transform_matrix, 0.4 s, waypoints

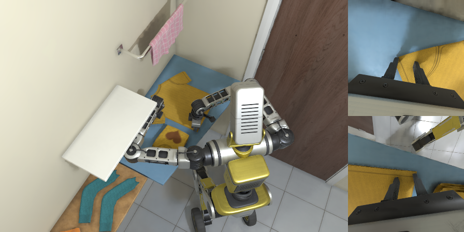R 300 137 14, 0 0 -100, -93 37 0, 36. L 400 364 16, 12 13 -98, 74 -67 0, 40. Base. Camera -485 447 1554, 49 -11 -86, -23 -97 0
right matrix: -0.374 -0.927 0.005 0.300 -0.927 0.374 0.003 0.137 -0.005 -0.003 -1.000 0.014; gripper: 0.036
left matrix: 0.657 0.745 0.120 0.400 0.733 -0.667 0.132 0.364 0.178 0.001 -0.984 0.016; gripper: 0.040
base: 0.000 0.000 0.000

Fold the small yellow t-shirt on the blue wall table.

right matrix: -0.374 -0.927 -0.004 0.301 -0.927 0.374 0.000 0.137 0.002 0.004 -1.000 0.012; gripper: 0.026
left matrix: 0.657 0.744 0.124 0.402 0.732 -0.668 0.134 0.362 0.182 0.003 -0.983 0.014; gripper: 0.029
